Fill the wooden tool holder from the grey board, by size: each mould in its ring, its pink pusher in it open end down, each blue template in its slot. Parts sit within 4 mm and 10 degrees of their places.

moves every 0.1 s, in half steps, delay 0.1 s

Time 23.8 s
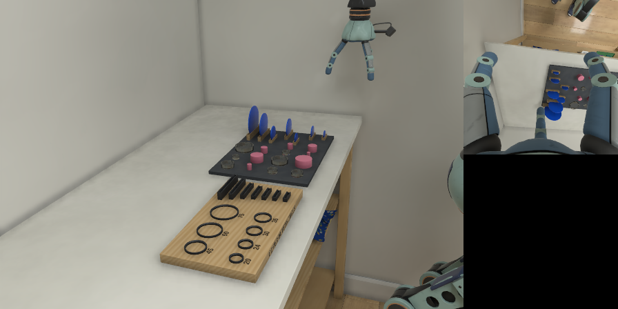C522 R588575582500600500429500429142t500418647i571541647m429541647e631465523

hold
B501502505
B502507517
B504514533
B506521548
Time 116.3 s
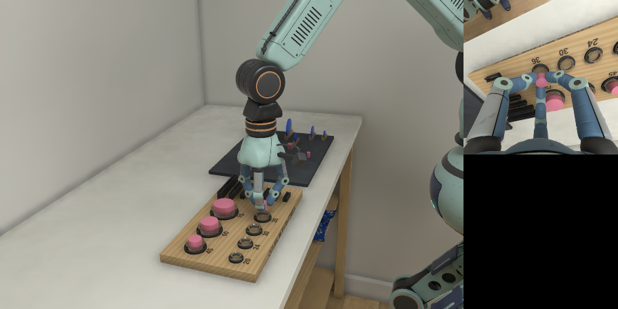C522 R509611449500600500405500469016t500485646i515508646m486508647e567489471

hold
R502506501
R502514501
R500518503
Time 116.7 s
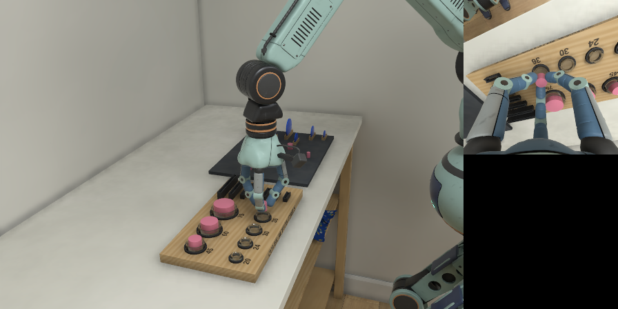C522 R509613449500600500405500469016t500485647i515508646m486508647e567489471

R500516503
R500512500
R500508500t500502499i497499499m504498498
Rt500501500i499500500m501499500
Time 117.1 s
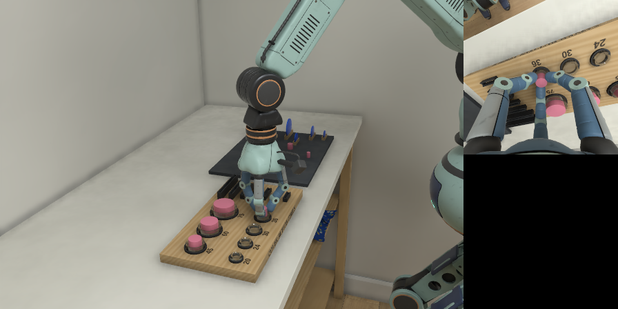C522 R509615450500600500405500469016t500485647i515508646m486508647e566491471

Rt500499500i501501500m499501500
R500502500t500497500i503502500m497502500
hold
hold
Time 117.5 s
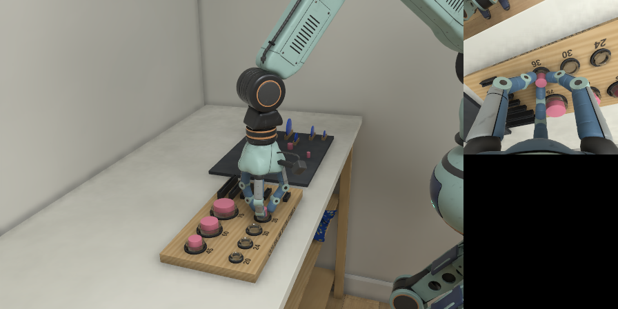C522 R509616450500600500405500469021t500482647i516509646m484509647e565491471

R500498500
R500488500i502501501
R502478504i499499501
R508476525m501500500
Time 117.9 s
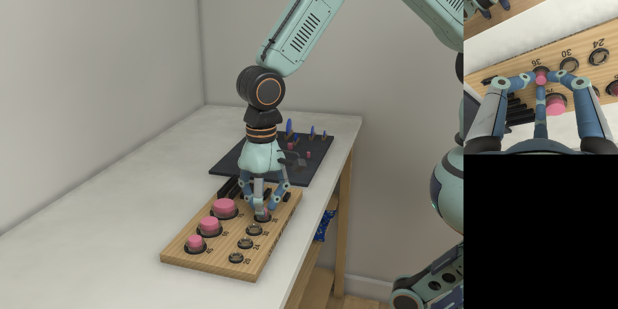C522 R509613450500600500405500469023t500482647i518510647m483510647e567489472

R514480551i499499500
R519484576
R523492593
R526496600
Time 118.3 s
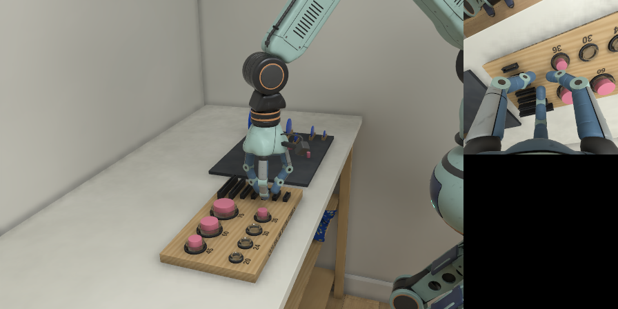C522 R513610466500600499405500469022t500482647i516509647m484510647e571484480

R527498598
R525500597
R527500598
R527498598
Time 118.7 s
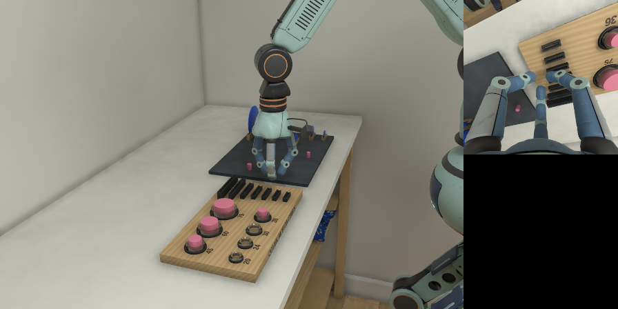C522 R519610488500600499405500469022t500482647i516509647m484510647e575481490

R527498601
R528500600
R525500597
R526500600
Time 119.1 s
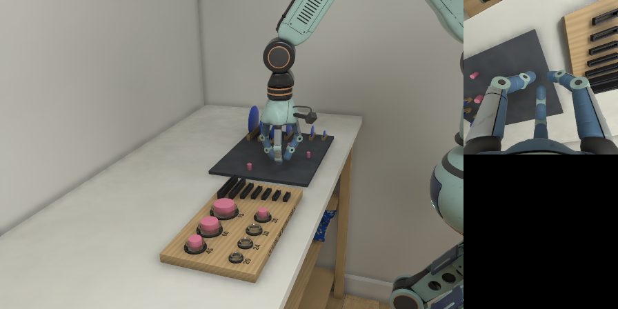C522 R524609510500600499405500469022t500482647i516509647m484510647e578479499

R525500597
R527500598
R527500598
R527502601
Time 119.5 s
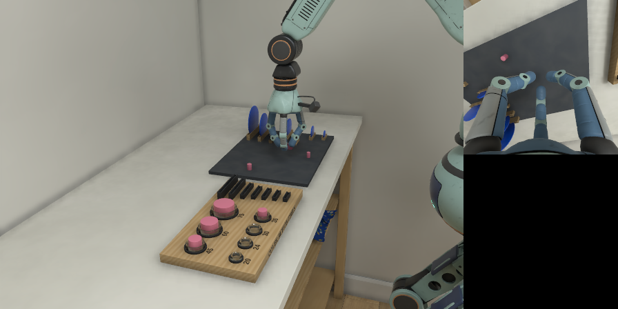C522 R530609532500600499405500469022t500482647i516509647m484510647e581480508

R525504597
R521506586
R520510569
R512516539
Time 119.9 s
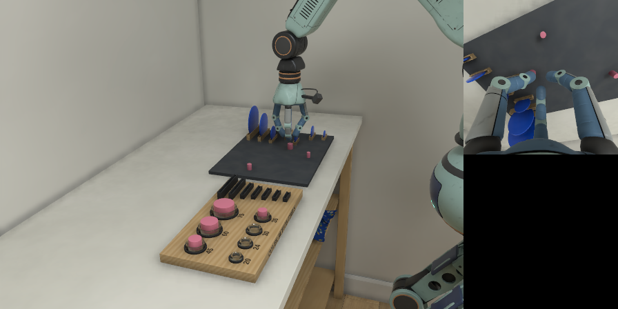C522 R535611551500600499405500469022t500482647i516509647m484510647e582483517

R504520517
R499514504
R500506500
hold
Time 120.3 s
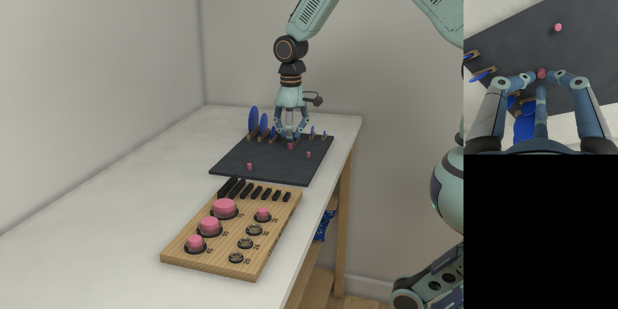C522 R536614553500600500405500469022t500482647i516509647m484510647e581485519

hold
hold
R498510499
R500520497
R500524497
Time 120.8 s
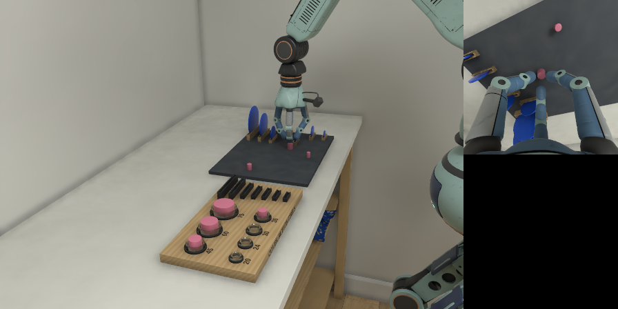C522 R536615553500600500405500469022t500482647i516509647m484510647e580486520

R500522500
R500516500
R500510500
hold
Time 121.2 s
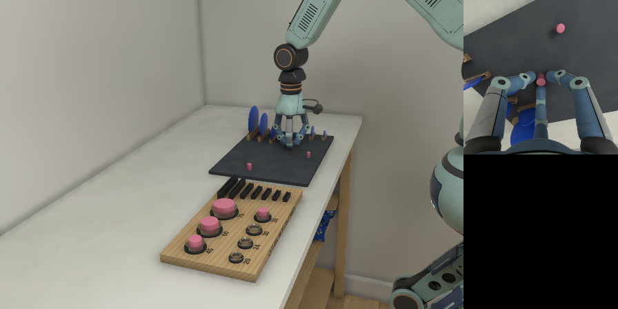C522 R536620553500600500405500469022t500482647i516509647m484510647e578488521

hold
Rt500506500i495498500m505497500
hold
Rt500506500i495497500m505497500
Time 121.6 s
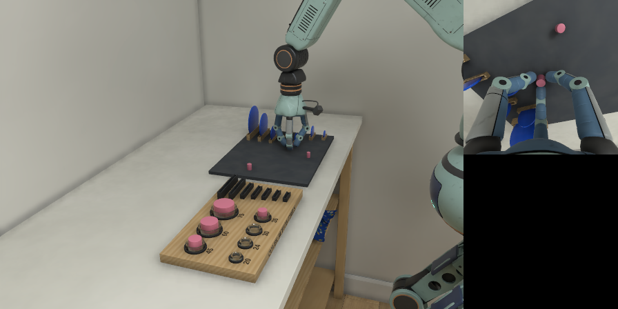C522 R536620553500600500405500469015t500486647i514508647m487508647e578488521

Rt500504500
Rt500504498i495497497m505497497
hold
R500498500
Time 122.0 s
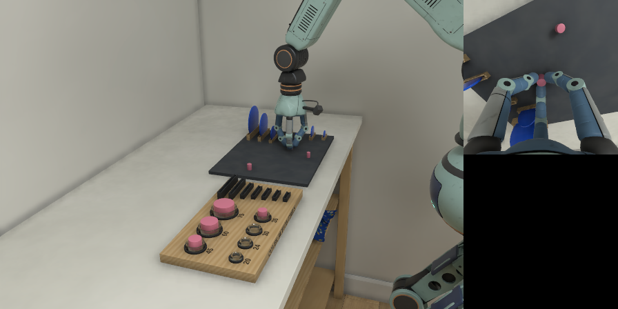C522 R536620553500600500405500469012t500487647i513508647m488508647e578488521

R500488500
R500478494
R492476472
R484480445
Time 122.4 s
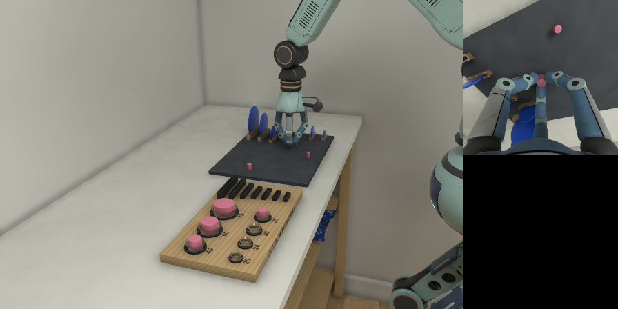C522 R535616550500600500405500469012t500487647i513508647m488508647e579486518

R478484421
R474488407
R472490400
R472492400
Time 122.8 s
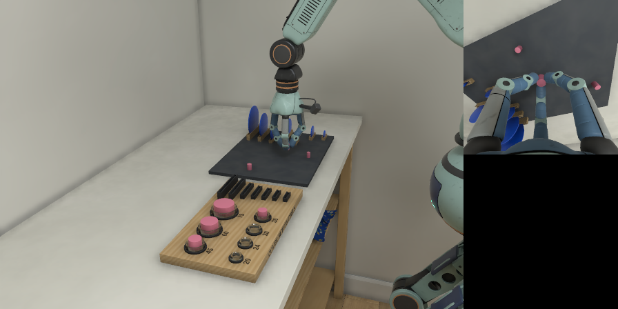C522 R529613530500600501405500469012t500487647i513508647m488508647e579482508

R472494400
R472494403
R470494399
R472494400
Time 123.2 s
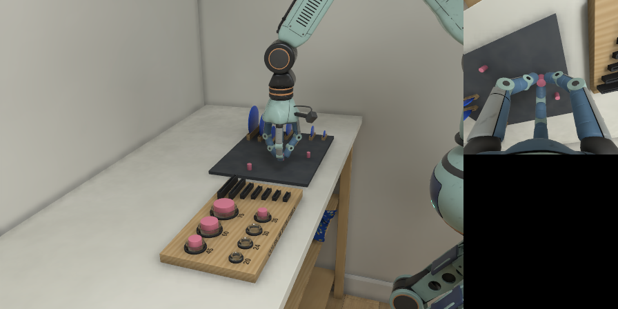C522 R523611509500600501405500470012t500487647i513508646m488508647e576481498

R471494397
R470494402
R472494400
R472494400
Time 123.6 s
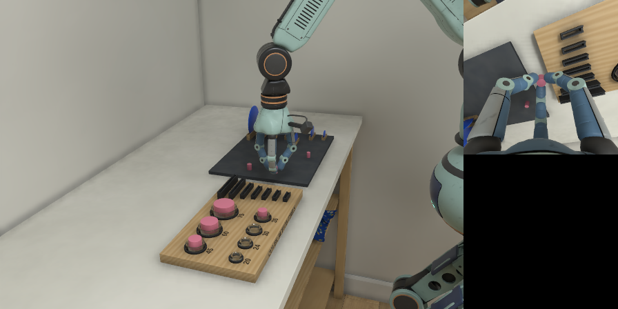C522 R517610486500600500405500470012t500487647i513508646m488508647e574482489

R472494400
R472496400
R470496402
R472494400
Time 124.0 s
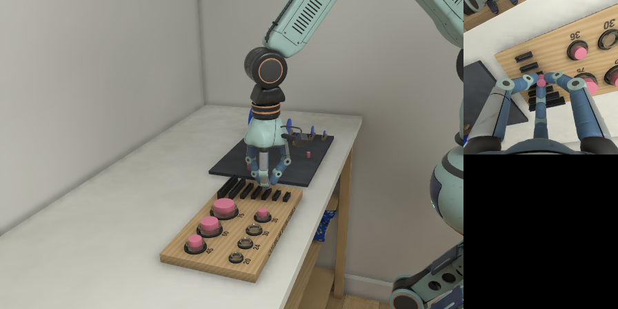C522 R511609464500600500405501470012t500487647i513508646m488508647e570485478

R472494400
R472498403
R477502415
R481508429
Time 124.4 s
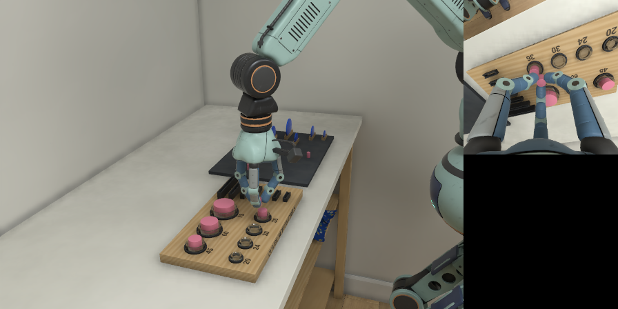C522 R505608443501600500405501469012t500487647i513508646m488508647e567490468

R488514456
R494520482
R498514496
hold
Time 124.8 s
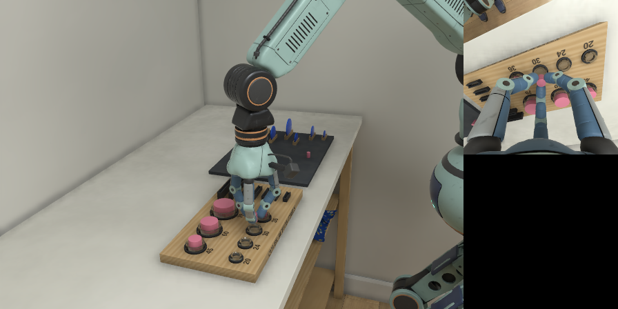C522 R504612437500600500405500469012t500487647i513508646m488508647e564494465

hold
hold
R500508503
R502514504
R502516501
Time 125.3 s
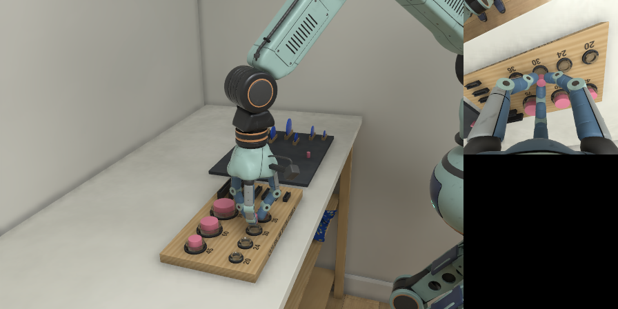C522 R504613437500600500405500469012t500487647i513508646m488508647e564494465

R500516500
R500512500
R500508500i497499499m503498499
Rt500501500i499500500m501499500
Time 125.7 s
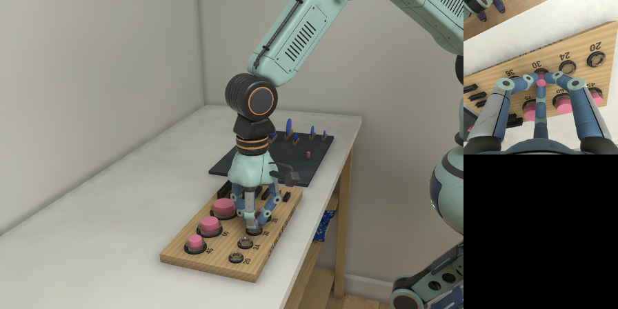C522 R504616437500600500405500469012t500487647i513507646m488507647e563495464

Rt500499500i501501500m499501500
Rt500497500i503502500m497502500
Rt500497500m497502500
Rt500498500
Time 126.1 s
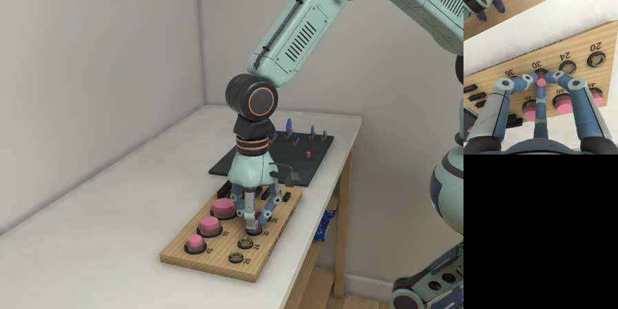C522 R504616437500600500405500469016t500485647i515509647m487508646e563495464

R500500500i500499500m497502501
R500490500i499499500
R499480504t500499500
R499474526m500499500
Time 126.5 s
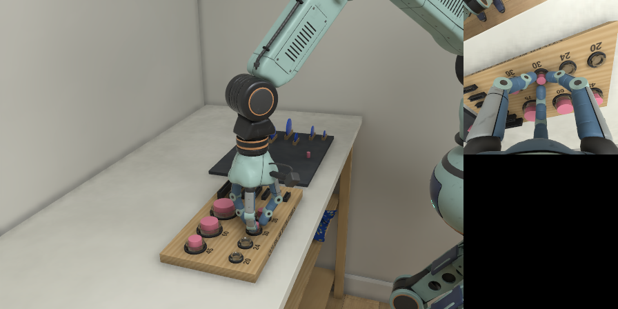C522 R504614437500600500405500469019t500483647i515509647m484510647e564494465

R500478552
R501486577
R501490592i501500500
R503496599
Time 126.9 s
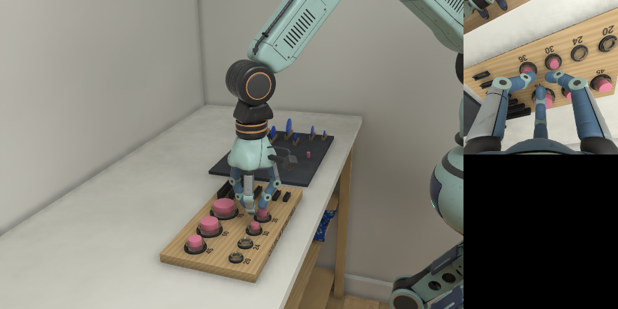C522 R504610450500600500405500469019t500483647i515508647m485509647e566490473

R501498601
R500500599
R501500601
R501500601
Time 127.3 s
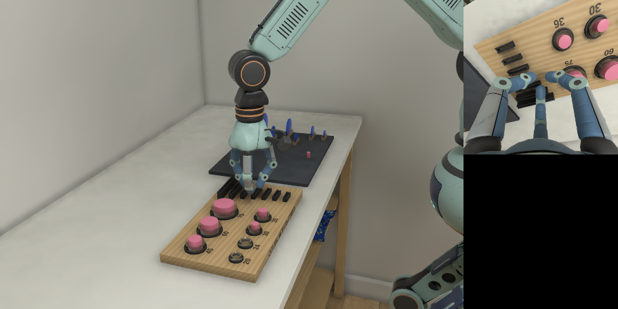C522 R504610472500600499405500469019t500483647i515508647m485509646e567488484

R500498599
R500498599
R501500601
R501502601
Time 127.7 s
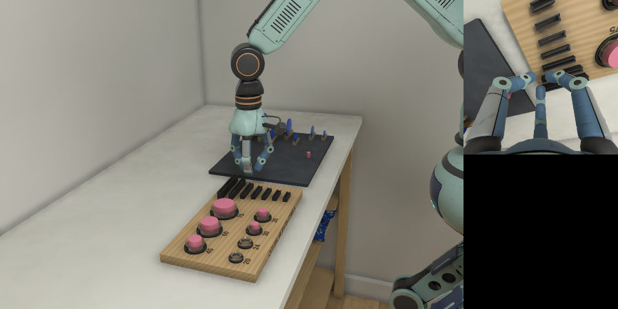C522 R504610495500600499405500469019t500483647i515508647m485509646e568488494

R501504598
R500506584
R499510570
R501518543
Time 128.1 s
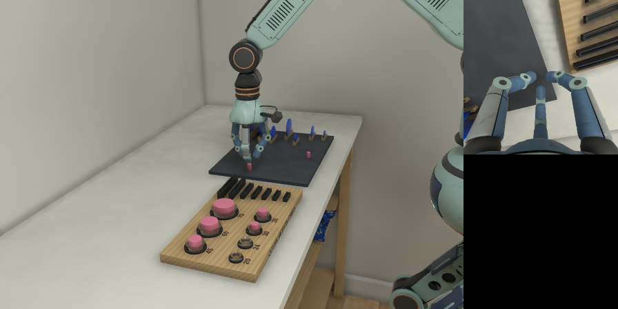C522 R504611515500600499405500469019t500483647i515508647m485509646e567491502

R500520516
R500514503
hold
hold
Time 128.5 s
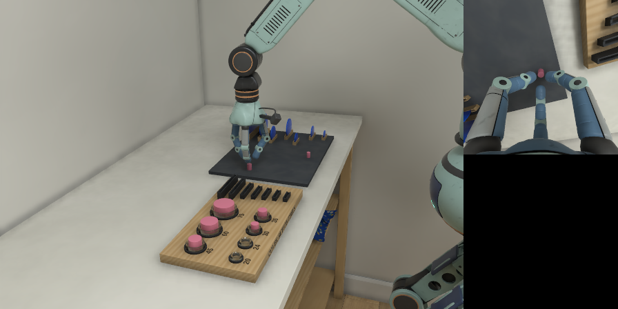C522 R504614518500600500405500469019t500483647i515508647m485509646e566492503

hold
R501510498
R503520497
R501524498
